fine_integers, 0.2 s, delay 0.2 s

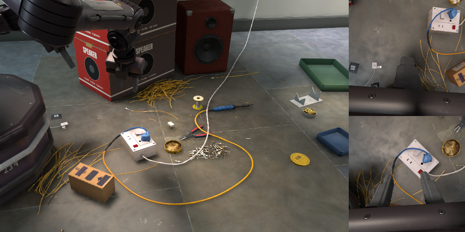R 373 -381 294, 27 20 -94, 37 -93 -9, 42. L 359 -134 311, 27 -28 -92, -47 -87 13, 0. Camera -327 -1000 798, 71 44 -56, 54 -84 3
37339,-38105,29427,-29075,-5330,-4540,4244,35894,-13426,31084,28075,-6635,4840,0

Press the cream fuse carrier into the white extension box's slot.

42170,-39196,28628,-27898,-7871,-5539,4244,38125,-16516,30819,26128,-8858,6690,48
